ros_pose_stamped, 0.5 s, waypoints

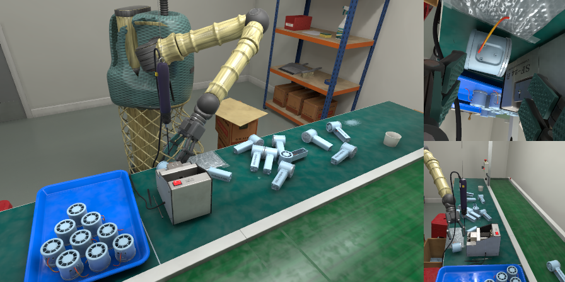R 365 -659 87, -36 -64 -68, 85 -53 5, 69. Camera 721 -1447 672, -22 82 -52, 96 28 2
pose: {position: {x: 0.3647, y: -0.6593, z: 0.0872}, orientation: {x: 0.807, y: 0.433, z: -0.338, w: 0.215}}
gripper: {position: 0.0686}

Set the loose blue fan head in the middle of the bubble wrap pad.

pose: {position: {x: 0.3426, y: -0.6756, z: 0.0404}, orientation: {x: 0.814, y: 0.444, z: -0.330, w: 0.177}}
gripper: {position: 0.0650}
